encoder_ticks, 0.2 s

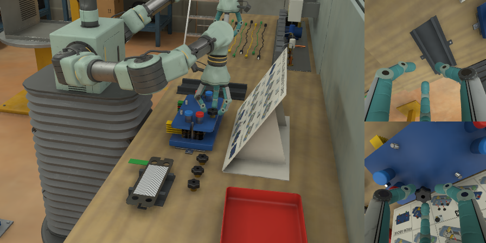R joints 102 32 -85 92 -126 130 164, 512 -170 108, -3 -4 -100, 86 52 -5, 43, tips 0 -29 146, 25 15 146, -26 15 147. L joints 127 41 -103 86 -110 130 -92, 492 266 237, 0 0 -100, 0 -100 0, 44, tips 0 30 147, 26 -15 146, -26 -15 146. Torso joints 248. Base. Camera 684 -1395 692, -19 87 -46, 97 22 1
3205,2414,1077,3100,612,3523,3912,43,0,-29,146,25,15,146,-26,15,147,3498,2515,873,3025,793,3532,996,44,0,30,147,26,-15,146,-26,-15,146,248,0,0,2048

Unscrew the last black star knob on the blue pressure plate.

3205,2414,1077,3099,612,3523,3910,34,0,-25,146,21,12,146,-21,12,147,3498,2515,873,3025,793,3532,996,44,0,30,147,26,-15,147,-25,-15,147,248,0,0,2048
